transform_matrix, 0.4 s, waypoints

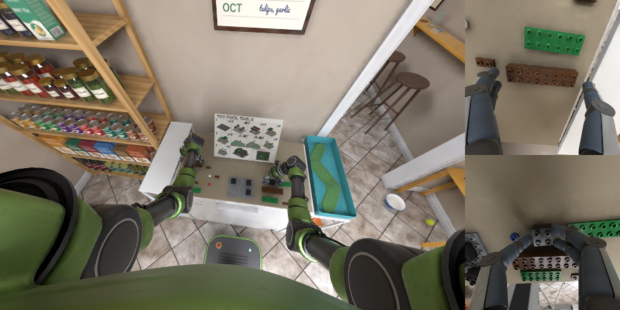R 518 -190 37, 0 0 -100, 3 -100 0, 32, tips 0 -25 145, 12 24 146, -12 24 147. L 584 342 57, 0 0 -100, -3 100 0, 126, tips 0 75 146, 12 -75 146, -12 -74 146. Base. Camera 104 9 946, 53 7 -84, 13 -99 0
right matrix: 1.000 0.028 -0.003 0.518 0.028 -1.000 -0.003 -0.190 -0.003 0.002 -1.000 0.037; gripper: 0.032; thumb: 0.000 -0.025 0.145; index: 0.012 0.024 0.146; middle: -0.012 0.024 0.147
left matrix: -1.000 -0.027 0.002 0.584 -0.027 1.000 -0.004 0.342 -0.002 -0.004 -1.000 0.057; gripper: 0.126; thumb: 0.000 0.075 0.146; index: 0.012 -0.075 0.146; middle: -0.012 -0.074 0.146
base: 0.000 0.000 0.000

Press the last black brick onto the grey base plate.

right matrix: 1.000 0.018 0.002 0.518 0.018 -1.000 0.001 -0.191 0.002 -0.001 -1.000 0.035; gripper: 0.012; thumb: 0.000 -0.007 0.139; index: 0.012 0.010 0.142; middle: -0.012 0.010 0.142
left matrix: -1.000 -0.018 0.003 0.584 -0.018 1.000 -0.003 0.342 -0.003 -0.003 -1.000 0.058; thumb: 0.000 0.075 0.145; index: 0.012 -0.074 0.146
